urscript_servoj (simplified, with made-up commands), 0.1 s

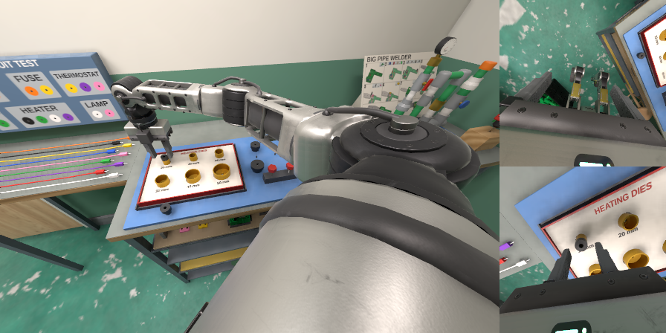R joints 78 28 -76 57 -104 91 -100, 582 -227 837, 0 0 -100, -79 -61 0, 45. L joints 115 40 -86 111 116 -102 74, 361 136 1057, 0 0 -100, 0 -100 0, 110. Torso joints 340. Base. Head -53 46. Camera 88 -65 1215, 42 -56 -72, -80 -60 0
right: servoj([1.3626, 0.4828, -1.3187, 0.9904, -1.8112, 1.5960, -1.7468])
right: rq_move(150)
left: servoj([2.0158, 0.7053, -1.4982, 1.9349, 2.0243, -1.7763, 1.2907])
left: rq_move(0)
set_torso([0.340])
set_base([0.000, 0.000, 0.0000])
set_head([-0.9311, 0.8003])

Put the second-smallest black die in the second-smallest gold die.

right: servoj([1.3502, 0.5501, -1.3137, 1.2160, -1.7978, 1.6356, -1.6176])
set_base([0.000, 0.000, -0.0002])
set_head([-0.9293, 0.8002])
